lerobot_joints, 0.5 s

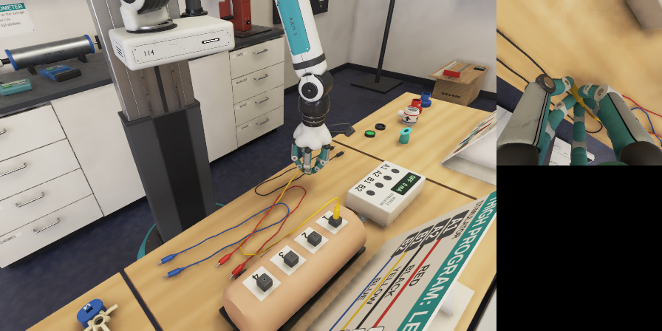R joints -31 58 102 4 19 117, 486 259 60, 0 2 -100, 0 -100 -2, 23, tips 0 -26 149, 10 -2 147, 8 12 148, -10 14 148, -14 -1 149. Torso joints 861. Base. Camera 1012 -244 581, -71 40 -58, 52 85 -6
{"j1.pos": -30.7, "j2.pos": 58.4, "j3.pos": 101.9, "j4.pos": 3.5, "j5.pos": 19.1, "j6.pos": 117.4, "grip.pos": 14, "thumb_x.pos": 0.0, "thumb_y.pos": -26.2, "thumb_z.pos": 149.4, "index_x.pos": 10.0, "index_y.pos": -2.4, "index_z.pos": 146.6, "middle_x.pos": 8.1, "middle_y.pos": 11.7, "middle_z.pos": 147.5, "ring_x.pos": -10.3, "ring_y.pos": 14.0, "ring_z.pos": 148.5, "little_x.pos": -14.3, "little_y.pos": -0.7, "little_z.pos": 149.5, "t1.pos": 861.0, "forward.pos": 0.0, "left.pos": 0.0, "turn_left.pos": 0.0}

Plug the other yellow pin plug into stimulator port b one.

{"j1.pos": -30.7, "j2.pos": 58.4, "j3.pos": 101.9, "j4.pos": 3.5, "j5.pos": 19.1, "j6.pos": 117.4, "grip.pos": 0, "thumb_x.pos": 0.0, "thumb_y.pos": -8.3, "thumb_z.pos": 145.8, "index_x.pos": 5.1, "index_y.pos": -2.5, "index_z.pos": 144.1, "middle_x.pos": 2.2, "middle_y.pos": 2.5, "middle_z.pos": 144.3, "ring_x.pos": -4.9, "ring_y.pos": 7.4, "ring_z.pos": 146.8, "little_x.pos": -8.9, "little_y.pos": 0.4, "little_z.pos": 148.5, "t1.pos": 861.0, "forward.pos": -0.1, "left.pos": -0.2, "turn_left.pos": 0.0}
